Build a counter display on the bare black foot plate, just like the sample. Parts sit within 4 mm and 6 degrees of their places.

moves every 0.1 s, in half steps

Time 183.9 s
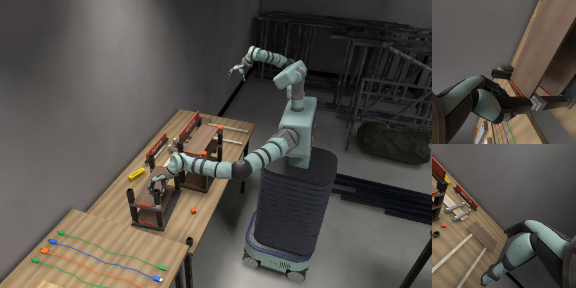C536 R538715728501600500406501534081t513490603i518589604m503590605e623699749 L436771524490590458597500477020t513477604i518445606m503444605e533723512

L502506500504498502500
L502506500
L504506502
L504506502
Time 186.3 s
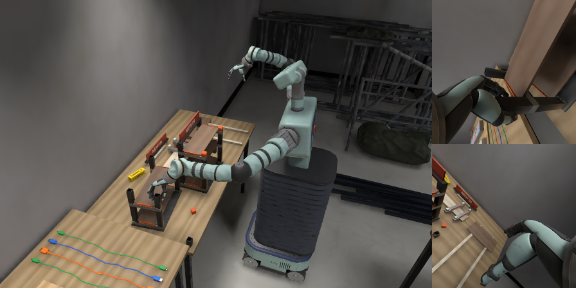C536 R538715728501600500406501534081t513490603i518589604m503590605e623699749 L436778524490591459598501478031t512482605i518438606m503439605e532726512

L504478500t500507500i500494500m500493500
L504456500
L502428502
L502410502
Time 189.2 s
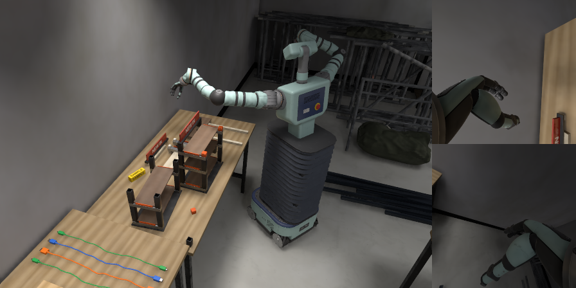C536 R647715834500600499447501584081t513490603i518589604m503590605e726699798 L440747737467591474564501423045t512489605i518432606m503432605e509715667

B515462452
B512469462
B508478473
B505487484
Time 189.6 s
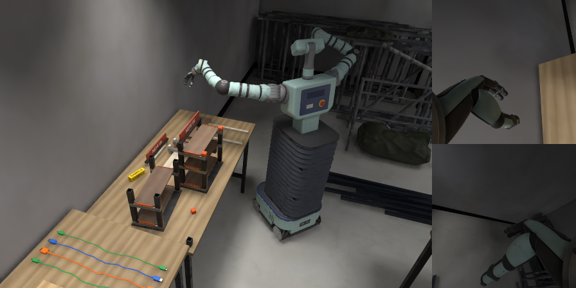C536 R672715844500600499456501590081t513490603i518589604m503590605e748699799 L455747770464591478554501416045t512489605i518432606m503432605e516715696

hold
hold
hold
hold
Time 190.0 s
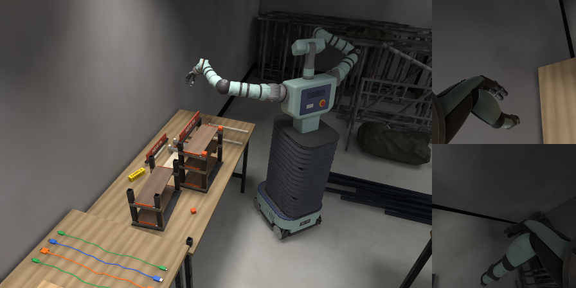C536 R675715845500600500458500591081t513490603i518589604m503590605e749699800 L457747775464591479553501415045t512489605i518432606m503432605e517715698

hold
hold
hold
hold
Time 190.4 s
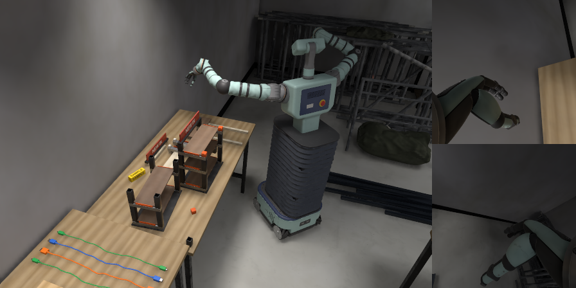C536 R675715845500600499458501591081t513490603i518589604m503590605e749700800 L458747775464591479553501415045t512489605i518432606m503432605e517715698

hold
L490510481502488498500
L481524466504472496500
L469538447505456493500
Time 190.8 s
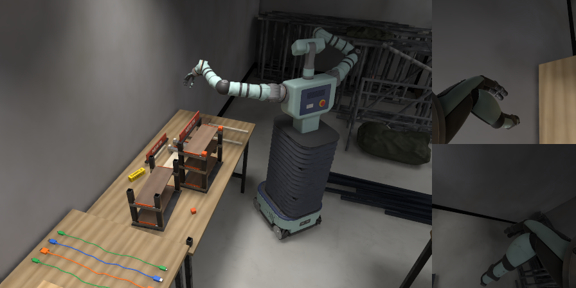C536 R675715845500600499458501591081t513490603i518589604m503590605e749699800 L455750771468592477561501421045t512489605i518432606m503432605e517716697

L457548430507444493500
L452554422509438493500
L452558420509436493500
L452558420510436495500
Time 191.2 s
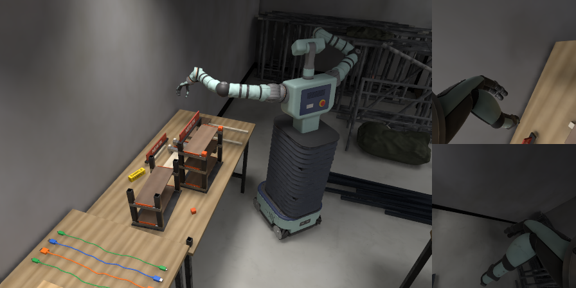C536 R675715845500600499458501591081t513490603i518589604m503590605e749699800 L445763755485595472590501456045t512489605i518432606m503432605e517719697

L454558420512436497500
L464558417512436499500
L476558418512436499500
L492558418512436501500
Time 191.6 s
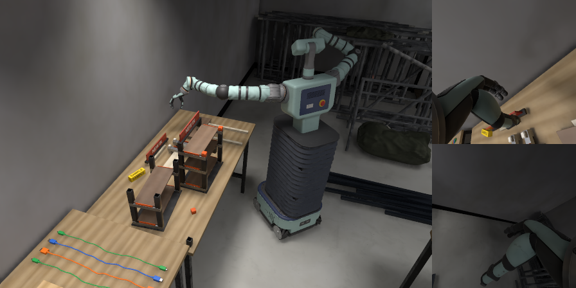C536 R675715845500600499458501591081t513490603i518589604m503590605e749699800 L437776738501597478600500503045t512489605i518432606m503432605e517725699

L506558417510436503500
L516556416511436505500
L522556417511436505500
L528558419511436505500
